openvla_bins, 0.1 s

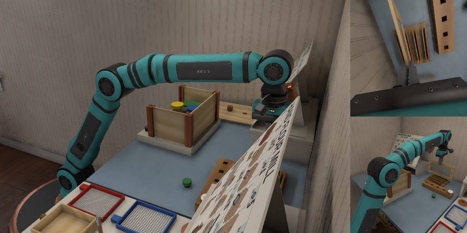R 288 71 849, 8 91 41, -88 -12 46, 4. Base. Camera 616, -2 -90 -44

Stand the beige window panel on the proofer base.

128 125 126 128 128 128 1 128 128 128
